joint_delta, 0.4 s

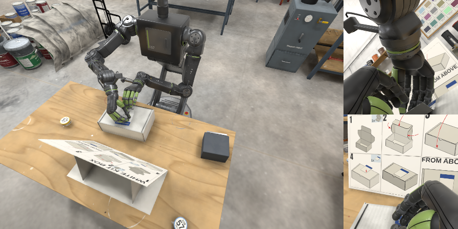R joints 67 24 -65 90 52 -52 76, 589 41 114, 0 68 -74, 100 1 1, 4, tips 15 38 124, 21 57 125, 4 56 125, -12 57 121, -26 59 109. L joints 25 2 -56 106 -65 -75 63, 527 3 119, 84 18 -51, -50 -10 -86, 21, tips 15 -27 125, 21 -62 125, 4 -62 125, -12 -63 122, -28 -65 110. Torso joints 336. Base. Camera 974 425 767, -58 -22 -78, -37 93 1

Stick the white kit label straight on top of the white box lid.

R493504499511498495507499t500500500i500500500r500500500l498500500 L495500497507496496497497t500497500i500500500m500500500r500500500l500500500 B500500500
